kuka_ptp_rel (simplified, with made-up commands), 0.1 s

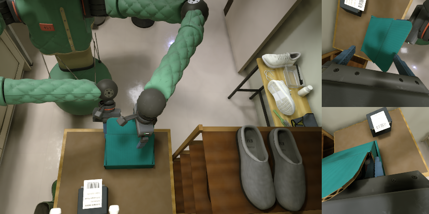R joints 109 10 -103 102 -116 88 109, 783 161 183, 67 -15 -73, -25 -97 -3, 2. L joints 124 45 -111 89 -62 85 -54, 840 275 333, 7 -18 -98, -100 6 -8, 110. Torso joints 457. Base. Camera 1095 181 1133, -38 23 -90, 25 96 14

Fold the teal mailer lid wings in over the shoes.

R: PTP_REL {A1 0.05, A2 0.00, A3 0.03, A4 0.06, A5 0.04, A6 0.06, A7 0.02}
R: GRIP(23.7)
L: PTP_REL {A1 -0.87, A2 -0.69, A3 0.03, A4 0.06, A5 -0.47, A6 -0.53, A7 -1.57}
